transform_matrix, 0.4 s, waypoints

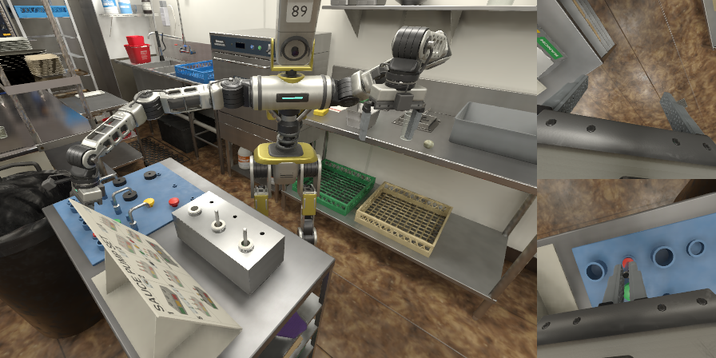R 417 -666 85, 18 -18 -97, -71 -71 0, 9. L 452 199 372, 0 0 -100, 0 100 0, 110. Base. Camera 1055 -130 646, -83 4 -55, 5 100 0
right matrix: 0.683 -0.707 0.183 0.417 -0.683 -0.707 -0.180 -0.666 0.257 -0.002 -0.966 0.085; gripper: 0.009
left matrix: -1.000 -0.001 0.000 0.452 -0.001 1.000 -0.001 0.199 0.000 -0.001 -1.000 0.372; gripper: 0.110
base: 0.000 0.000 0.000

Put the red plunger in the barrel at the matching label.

right matrix: 0.683 -0.707 0.183 0.417 -0.683 -0.707 -0.181 -0.665 0.257 -0.002 -0.966 0.101; gripper: 0.000
